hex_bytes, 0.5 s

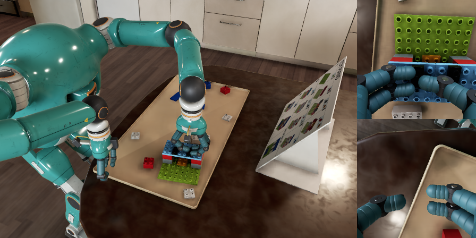R -217 679 608, 1 100 -1, 2 1 100, 24, tips 0 -22 129, 12 20 131, -12 20 131. L 37 657 669, 0 100 0, -97 0 24, 3, tips 0 11 129, 12 -9 131, -12 -9 131. Base. Camera 722, 0 62 79, 100 0 0

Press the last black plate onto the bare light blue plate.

800800800800800800CD48008008008008008008008008007FF8097DF8037FF78EFFF800800800800800800800800800800800800
